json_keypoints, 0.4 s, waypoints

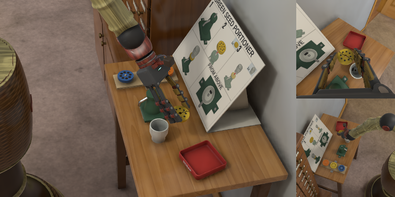R 651 -164 117, 47 -43 -77, -69 -72 -1, 57. Camera 325 -1139 1122, 17 71 -68, 98 -20 3
{"arm": {"points": [594.9, -112.0, 209.8, 677.8, -136.2, 118.0, 624.5, -192.0, 116.9]}}

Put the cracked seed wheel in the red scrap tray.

{"arm": {"points": [659.5, -220.1, 185.1, 726.3, -251.3, 84.8, 674.2, -291.8, 84.4]}}
